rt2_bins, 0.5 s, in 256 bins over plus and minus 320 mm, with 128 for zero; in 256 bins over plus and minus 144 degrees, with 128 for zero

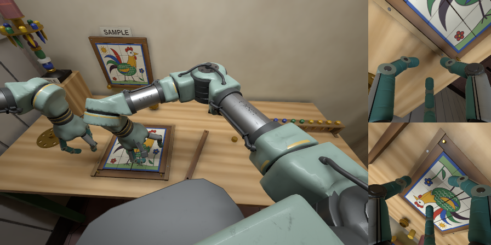R 437 -15 94, 7 -32 -94, 24 92 -29, 77, tips 0 -46 147, 40 23 147, -41 23 147. L 534 203 90, 0 0 -100, -69 -73 0, 46, tips 0 31 147, 27 -16 147, -27 -15 147. Base. Head -21 47. Camera 101 -27 570, 63 -25 -73, -36 -93 0

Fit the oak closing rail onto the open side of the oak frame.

0 124 77 131 131 130 149 117 128 128 128 128 128 128 128 128 128 116 93 132 128 128 128 172 128 128 128 128 128 128 128 128 128 128 128 128 128 128
